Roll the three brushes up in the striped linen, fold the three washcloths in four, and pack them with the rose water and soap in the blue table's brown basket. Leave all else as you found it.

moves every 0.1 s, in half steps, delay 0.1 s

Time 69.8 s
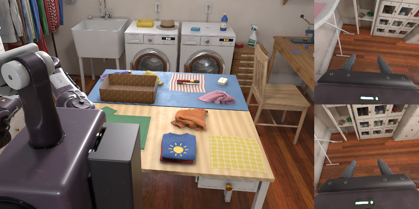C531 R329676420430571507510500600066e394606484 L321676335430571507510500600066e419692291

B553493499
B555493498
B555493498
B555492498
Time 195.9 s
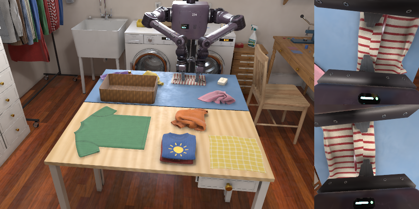C531 R549714688512599499490500401000e486614728 L572716685488599501511501599000e641615714

R501500514 L502502519
R500500513 L501502514
hold
hold
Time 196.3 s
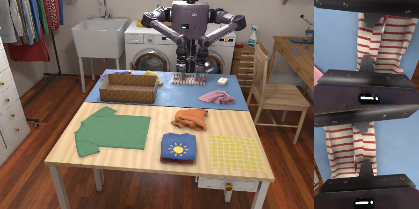C531 R549714690511599499490500401000e485614728 L573716688488599501511501599000e643615714

R500498503
hold
hold
hold
R500494503 L502496503
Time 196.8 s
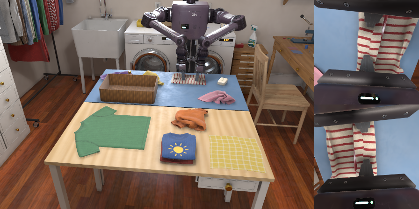C531 R549714691512599499490500401000e484614728 L573716688488599501511501599000e643615714

R500490503499500498500 L504490505
R499492506 L503488508
R500496510 L503492510
R502498516 L501496514
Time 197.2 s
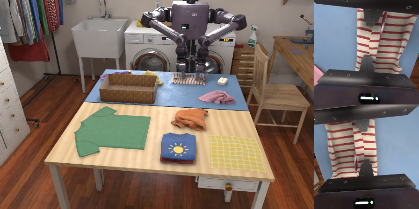C531 R549713691512599498490500401000e483614729 L573714688488599501511500599000e644614715

R502500522 L500496520
R501500524 L502498522
R501500524 L503498523
R503500523 L503500523
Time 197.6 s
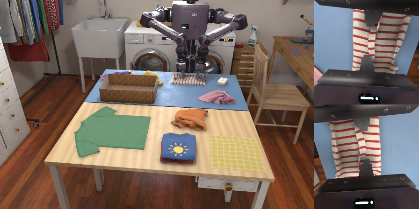C531 R550713694512599498489499401000e482614729 L574714691488599501511500599000e645614715

R503502523 L502500522
R502502522 L500500520
R501502524 L502500522
R501504524 L502502522
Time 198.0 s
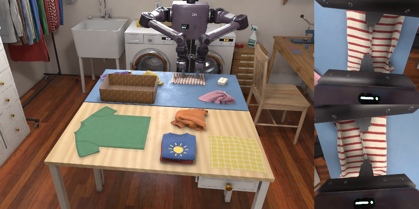C531 R550714699512599498490499401000e481615730 L574714696488599501511500599000e647614716

R503506523 L502504522
R502506522 L502506519
R502506522 L502506519
R500504520 L502504519
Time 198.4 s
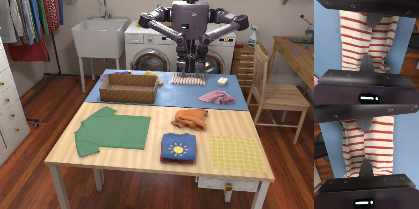C531 R551715704512599498489500401000e479616730 L574715700488599501511500599000e648615716

R500500520500500500509e500494500 L502500519500498500509
R499496518 L503496518
R498492517501500502516 L505494516500500497516
R495490516 L505492516
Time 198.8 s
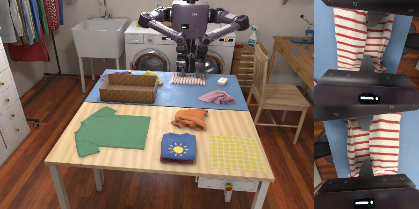C531 R551715708512599498490500401000e479615731 L575715704488599501510500600000e649616716

R497488515500500503512 L502488516500500497515
R497486515501500504500 L504486515499500496500
R495484514501500504512 L504484515499500496512e492486499
R495484514501500504500 L504484512500500497500e494482499
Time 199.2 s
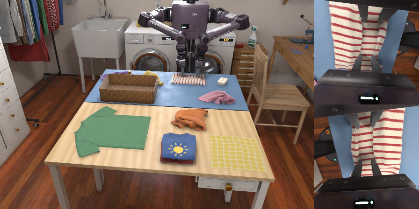C531 R550713711510599499489500401027e479613731 L576714707490600501510500599027e649614716

R494484512501500504500 L504484512500500497500e497488500
R496488508 L503488508e497496500
hold
hold
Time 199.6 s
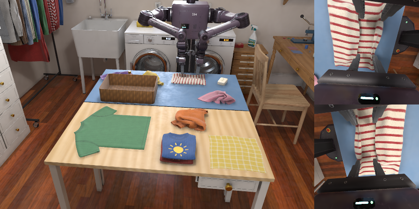C531 R549710713507600499489500401039e479611731 L577711709493600501510500599039e649611717

hold
R503502498494500499495 L497500500496502501495
R508504494492500499500 L494502499491502502500
R508508494492500499500 L494506499491500502500
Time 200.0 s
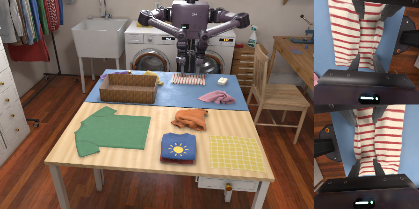C531 R550710713508600497489498401039e479612731 L577711709492600499511502599038e649611717

R505510494493500501500 L496508498494500502495
R502514496494500499495 L498514497496500501500
R500518497 L499518496496500501495
R499518498497500500495 L499518498
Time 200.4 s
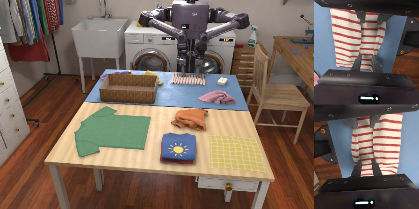C531 R551713711508599493489494401029e480613730 L576713708491599495511506599024e649613716

R500518500 L500518500498500501495
R500518500500500500495 L500518503
R500516500 L501514502500500500494
R500512500500500500494 L500512500
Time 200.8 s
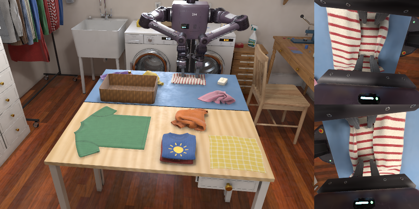C531 R550718710508599492489493401019e480616730 L576717708491599494511507599013e649615716

R498510501 L500510500
L500506503
hold
hold
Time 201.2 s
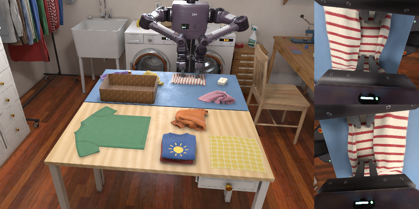C531 R550719710508599492489493401013e480617730 L576719707491599494511507599013e648617716

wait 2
R501500502 L498500501
R501502502 L498502501
L500504503
R498500501500500500504 L501504502500500500504
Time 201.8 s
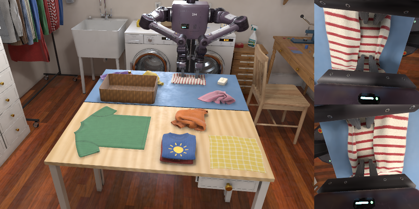C531 R551720710508599492489493401013e481617730 L576720707491599494511507599013e648617716

L500506500
R500502500
hold
R501502502500500500504 L501504502499500498506
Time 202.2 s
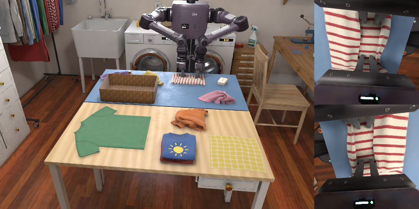C531 R550720710508599492489493401017e481617730 L576720707491599494511507599016e648617716

R500502500 L501504502
R500502500500500500504 L500504500500500500504
R500502497
R500502497498500501504 L500504497500500500504
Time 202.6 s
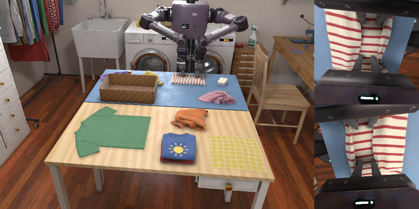C531 R550720710508599493489493401025e481617730 L576720707491599494511507599025e647617716

R499502496
R498502497499500498504 L500504497498500501504
R499502496 L499504496
R499502498500500500504 L500504497500500500504
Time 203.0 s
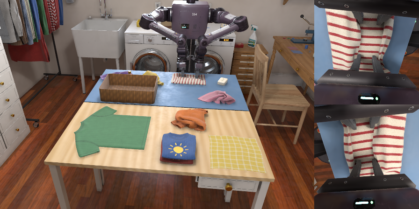C531 R550720709508599492489493401033e481617730 L575720706491599494511507599033e647617716

R500502497 L501504494
R500504497498500501504 L500504497497500500504
R499502496 L499504496
R499502496499500498504 L500504497500500500504
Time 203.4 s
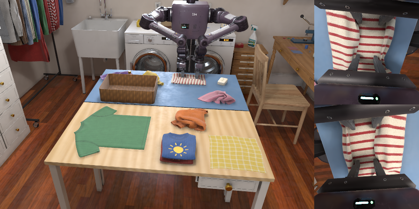C531 R550720708507599492489493401041e481617730 L575720705491599494511507599041e647617716

R499504496 L501504494
R499504496498500501504 L501504494497500500504
R499502496498500501500
R498502497497500500504 L500506497498500501504
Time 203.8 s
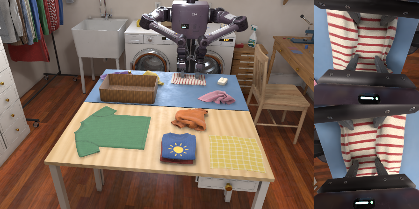C531 R550720707507599493489493401049e481617730 L575720704491599494511507599049e647617715

R499502496 L501506494
R499504496500500500503 L499504496499498498504
R499504496 L501504494
R499502496 L500504497498500501500
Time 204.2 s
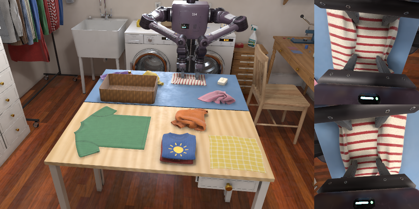C531 R550719706508599493489493401056e481617730 L575720703491599495511506599057e647617715

R499502496 L501504494498500501497
R499502496
L500506497497500500496
L500506497497500500509
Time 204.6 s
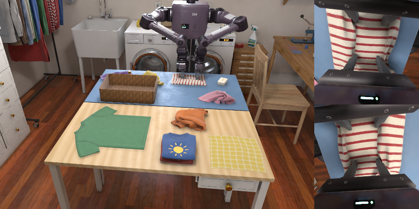C531 R550719705508599493489494401056e481617729 L575720702491599495511506599057e647617715

hold
hold
hold
hold
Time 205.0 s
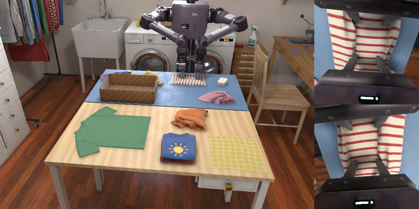C531 R550719705508599493489494401056e481617729 L575720702491599495511506599056e646617715

hold
R499494506498498501495 L503496508497500500495
R499486511500498503500 L507488512499500498500
R497476515502500503500 L507478515500498497500
R496472518505500504500 L505470516504498495500
